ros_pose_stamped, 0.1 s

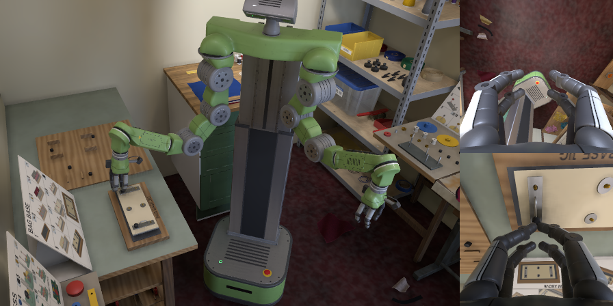R 395 -511 905, 11 -14 -98, 77 64 0, 0, tips 18 -6 147, 18 9 147, -18 11 146, -18 -9 147. L 326 471 945, 0 0 -100, 85 -52 0, 40, tips 18 28 147, 18 -28 146, -18 -28 146, -18 28 146. Base. Camera 1499 196 2031, -78 -17 -60, -25 97 4
right_pose: {position: {x: 0.3953, y: -0.5113, z: 0.9052}, orientation: {x: 0.422, y: 0.902, z: -0.038, w: 0.080}}
right_gripper: {position: 0.0000}
right_thumb: {thumb_x: 0.0184, thumb_y: -0.0058, thumb_z: 0.1471}
right_index: {index_x: 0.0184, index_y: 0.0093, index_z: 0.1469}
right_middle: {middle_x: -0.0184, middle_y: 0.0109, middle_z: 0.1464}
right_ring: {ring_x: -0.0184, ring_y: -0.0085, ring_z: 0.1469}
left_pose: {position: {x: 0.3257, y: 0.4712, z: 0.9449}, orientation: {x: 0.873, y: 0.488, z: 0.002, w: 0.001}}
left_gripper: {position: 0.0395}
left_thumb: {thumb_x: 0.0184, thumb_y: 0.0276, thumb_z: 0.1469}
left_index: {index_x: 0.0184, index_y: -0.0279, index_z: 0.1461}
left_middle: {middle_x: -0.0184, middle_y: -0.0279, middle_z: 0.1461}
left_ring: {ring_x: -0.0184, ring_y: 0.0279, ring_z: 0.1461}
base: {forward: 0.0000, left: 0.0000, turn_left: 0.000}

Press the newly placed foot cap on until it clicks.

right_pose: {position: {x: 0.3952, y: -0.5114, z: 0.9016}, orientation: {x: 0.422, y: 0.902, z: -0.038, w: 0.080}}
right_thumb: {thumb_x: 0.0184, thumb_y: -0.0041, thumb_z: 0.1470}
right_index: {index_x: 0.0184, index_y: 0.0046, index_z: 0.1468}
right_middle: {middle_x: -0.0184, middle_y: 0.0059, middle_z: 0.1464}
right_ring: {ring_x: -0.0184, ring_y: -0.0035, ring_z: 0.1469}
left_pose: {position: {x: 0.3256, y: 0.4712, z: 0.9449}, orientation: {x: 0.873, y: 0.488, z: 0.002, w: 0.001}}
left_gripper: {position: 0.0397}
left_index: {index_x: 0.0184, index_y: -0.0282, index_z: 0.1462}
left_middle: {middle_x: -0.0184, middle_y: -0.0282, middle_z: 0.1462}
left_ring: {ring_x: -0.0184, ring_y: 0.0283, ring_z: 0.1462}
base: {forward: 0.0000, left: 0.0001, turn_left: 0.000}
